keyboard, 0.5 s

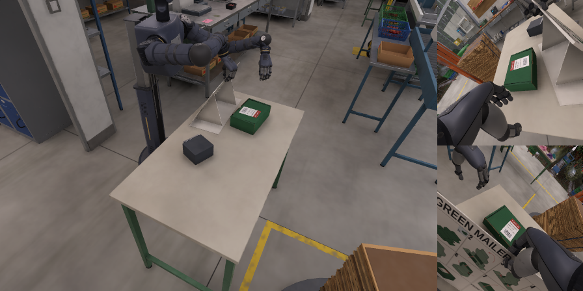R 76 670 1308, -23 97 8, 92 24 -30, 0, tips 15 37 123, 19 50 125, 5 49 125, -13 49 121, -27 52 108. L 306 740 1489, 0 100 0, -2 0 100, 50, tips 15 -14 124, 21 -80 126, 4 -80 126, -12 -80 122, -28 -82 109. Base. Camera 1721, 3 68 74, 100 -4 0

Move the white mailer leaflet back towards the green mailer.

R> z7 thumb -2 -23 7 index -2 18 5 middle 0 10 3 ring 0 6 1 little 0 5 0
